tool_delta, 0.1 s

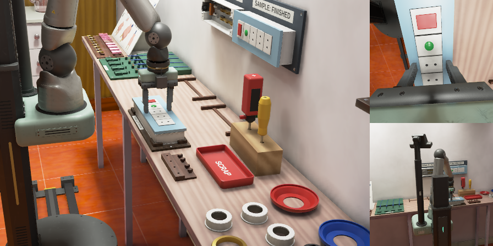R -66 550 1362, 0 100 0, 95 0 32, 62. Base. Camera 619, 1 40 92, 100 -3 0

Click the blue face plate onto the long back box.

R501499495500500500500 B500500500
